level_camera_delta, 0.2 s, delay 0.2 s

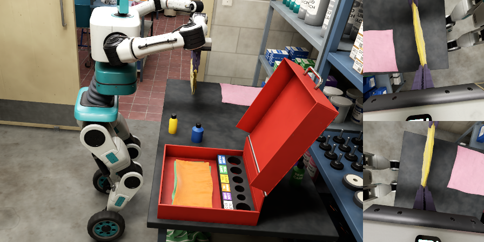R 122 609 1536, 4 99 15, 100 -4 2, 2. L 119 609 1738, 4 99 -14, -100 4 -1, 2. Base. Camera 780, 4 51 86, 100 -9 0

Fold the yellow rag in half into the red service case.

R496451472500497492498 L491451471500497492498 B500500500
